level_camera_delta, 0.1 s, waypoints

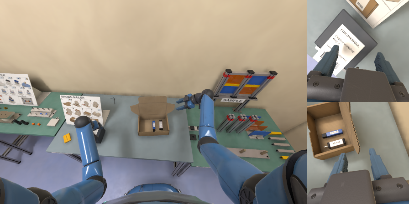R 188 673 546, -67 72 20, 13 -15 98, 50. L -420 755 384, -16 95 28, 87 0 50, 82. Base. Camera 869, 0 76 65, 100 0 0

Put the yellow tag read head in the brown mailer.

R500500500500500500500 L425500486499501500500 B500500501
